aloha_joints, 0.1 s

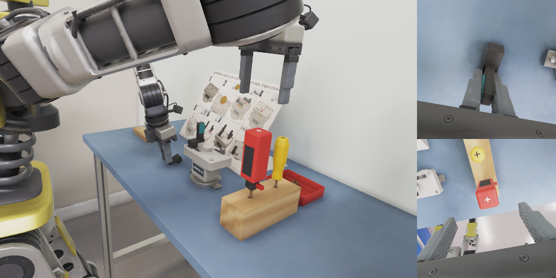R joints 119 55 -98 101 -70 102 -140, 419 -262 1154, 0 0 -100, 12 -99 0, 90. L joints 98 25 -126 120 64 -62 109, 373 97 875, 24 3 -97, 10 -99 -1, 14. Torso joints 452. Base. Camera 46 -682 1256, 49 80 -35, 86 -50 6
[1.706, 0.444, -2.193, 2.090, 1.115, -1.090, 1.895, 0.13, 2.081, 0.960, -1.710, 1.765, -1.228, 1.787, -2.441, 0.82, 0.452, 0.000, 0.000, 0.000]

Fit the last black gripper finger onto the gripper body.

[1.746, 0.457, -2.164, 2.109, 1.174, -1.111, 1.868, 0.00, 2.081, 0.961, -1.710, 1.766, -1.228, 1.787, -2.440, 0.82, 0.452, 0.000, 0.000, 0.000]
